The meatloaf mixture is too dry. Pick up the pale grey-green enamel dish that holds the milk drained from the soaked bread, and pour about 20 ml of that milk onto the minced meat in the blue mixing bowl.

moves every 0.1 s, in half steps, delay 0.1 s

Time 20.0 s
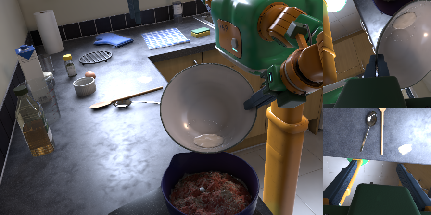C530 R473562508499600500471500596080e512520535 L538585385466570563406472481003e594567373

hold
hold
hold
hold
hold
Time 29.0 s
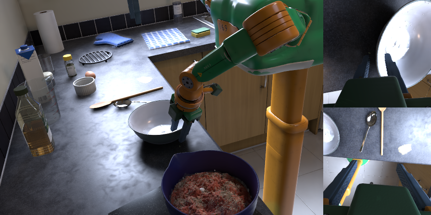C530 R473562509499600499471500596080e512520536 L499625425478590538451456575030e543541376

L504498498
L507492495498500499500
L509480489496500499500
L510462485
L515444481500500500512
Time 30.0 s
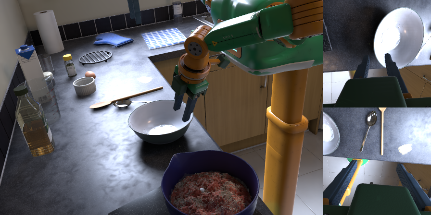C530 R473562508499600499471500596080e512520536 L503603418478590537451457576041e558536372

L504448498500500500529
L504466498
L503482500
hold
hold
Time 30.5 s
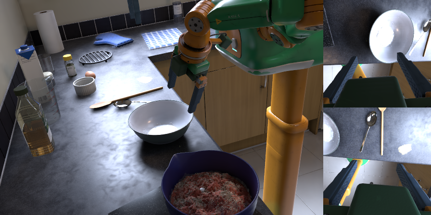C530 R473562509499600499471500596080e512520535 L503593417478590537451457576080e562533372

L503500500
hold
hold
hold
hold
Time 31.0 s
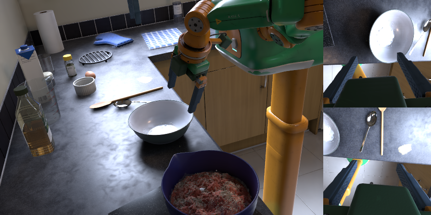C530 R473562509499600499471500596080e512520536 L503593417478590537451457576080e562533372

hold
hold
hold
hold
hold
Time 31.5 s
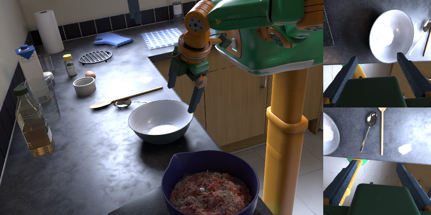C530 R473562509499600499471500596080e512520536 L503593417478590537451457576080e562533372

hold
hold
hold
hold
hold
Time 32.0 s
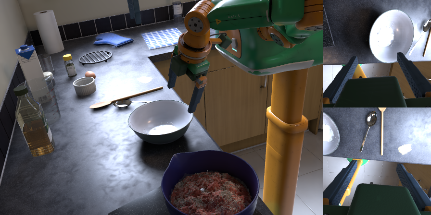C530 R473562509499600499471500596080e512520536 L503593417478590537451457576080e562533372

hold
hold
hold
hold
hold
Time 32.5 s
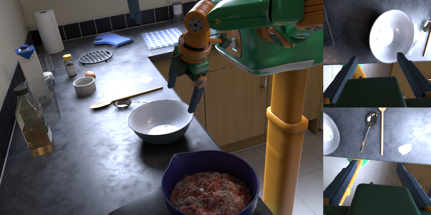C530 R473562509499600499471500596080e512520536 L503593417478590537451457576080e562533372

hold
hold
hold
hold
hold
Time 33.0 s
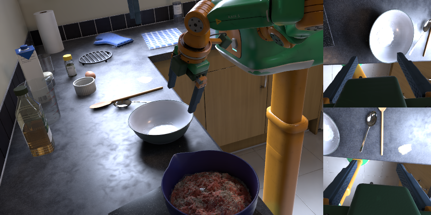C530 R473562509499600499471500596080e512520536 L503593417478590537451457576080e562533372

hold
hold
hold
hold
hold
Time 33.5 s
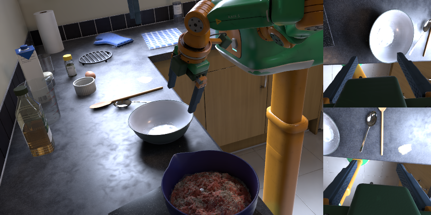C530 R473562509499600499471500596080e512520536 L503593417478590537451457576080e562533372

done
